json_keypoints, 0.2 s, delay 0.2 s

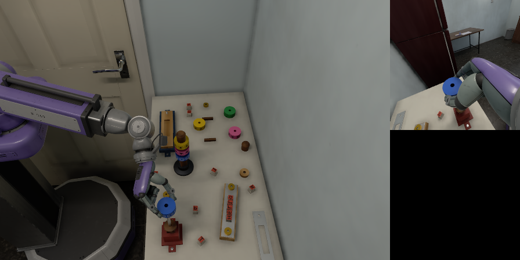R 548 -388 220, 55 -52 -66, -69 -73 0, 23, tips 15 16 122, 15 75 123, 7 33 70, -8 29 64, -18 30 57. Base. Camera 590 -755 982, 8 63 -77, 99 -15 -2
{"arm": {"points": [482.0, -326.1, 298.7, 562.4, -372.4, 219.6, 532.6, -403.8, 219.6], "thumb": [14.7, 15.6, 122.0], "index": [14.8, 75.2, 122.9], "middle": [6.7, 32.5, 70.2], "ring": [-7.9, 28.8, 64.1], "little": [-17.5, 30.4, 56.9]}, "base": [0.0, 0.0, 0.000]}

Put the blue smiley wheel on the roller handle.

{"arm": {"points": [481.0, -326.8, 291.5, 556.4, -378.5, 212.3, 536.7, -399.1, 212.3], "thumb": [15.9, 35.0, 118.0], "index": [16.9, 56.4, 120.0], "middle": [7.1, 32.5, 70.8], "ring": [-8.7, 29.0, 63.1], "little": [-16.9, 30.5, 57.5]}, "base": [0.3, 0.0, 0.000]}
